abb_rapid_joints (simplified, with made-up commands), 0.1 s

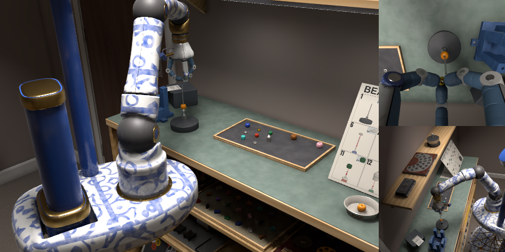R joints -48 24 5 83 -2 73 -27, 368 383 191, 0 -1 -100, 18 98 -1, 8, tips 0 -12 132, 11 6 132, -10 6 132. Torso joints 553. Base. Camera -231 -987 694, 37 83 -42, 90 -43 -5
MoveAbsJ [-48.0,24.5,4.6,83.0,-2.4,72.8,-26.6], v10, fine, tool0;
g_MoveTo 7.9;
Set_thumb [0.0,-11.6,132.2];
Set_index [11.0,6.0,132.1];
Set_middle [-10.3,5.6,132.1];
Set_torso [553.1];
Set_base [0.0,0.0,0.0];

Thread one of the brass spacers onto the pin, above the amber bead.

MoveAbsJ [-48.6,24.8,4.8,82.7,-2.3,72.7,-26.0], v80, fine, tool0;
g_MoveTo 0.0;
Set_thumb [0.0,-8.0,129.7];
Set_index [6.3,3.3,128.7];
Set_middle [-5.0,3.2,128.7];
